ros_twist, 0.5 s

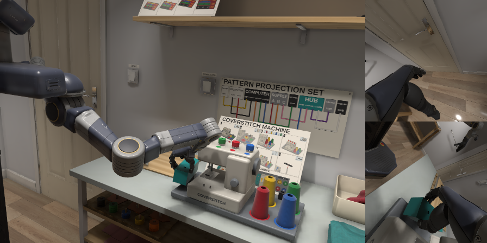R 330 -554 119, 36 -3 -93, 11 99 2, 51, tips 14 16 125, 24 81 125, 6 83 125, -10 43 56, -22 42 51. L 488 271 251, 0 0 -100, -86 -50 0, 96, tips 15 12 123, 21 -106 124, 4 -106 125, -13 -107 122, -28 -104 102. Base. Camera -634 -875 579, 91 32 -25, 35 -94 6

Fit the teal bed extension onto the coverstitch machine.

right_twist: {linear: {x: 0.012, y: 0.051, z: 0.014}, angular: {x: 0.00, y: 0.00, z: 0.00}}
right_gripper: {position: 0.035}
right_thumb: {thumb_x: 0.000, thumb_y: 0.000, thumb_z: 0.000}
right_index: {index_x: 0.000, index_y: 0.000, index_z: 0.000}
right_middle: {middle_x: -0.001, middle_y: 0.002, middle_z: 0.000}
right_ring: {ring_x: 0.000, ring_y: 0.000, ring_z: 0.000}
right_little: {little_x: 0.000, little_y: 0.000, little_z: 0.000}
left_twist: {linear: {x: 0.000, y: -0.001, z: 0.000}, angular: {x: 0.00, y: 0.00, z: 0.00}}
left_gripper: {position: 0.096}
left_thumb: {thumb_x: 0.000, thumb_y: 0.000, thumb_z: 0.000}
left_index: {index_x: 0.000, index_y: 0.000, index_z: 0.000}
left_middle: {middle_x: 0.000, middle_y: 0.000, middle_z: 0.000}
left_ring: {ring_x: 0.000, ring_y: 0.000, ring_z: 0.000}
left_little: {little_x: 0.000, little_y: 0.000, little_z: 0.000}
cmd_vel: {linear: {x: 0.000, y: 0.000}, angular: {z: 0.000}}
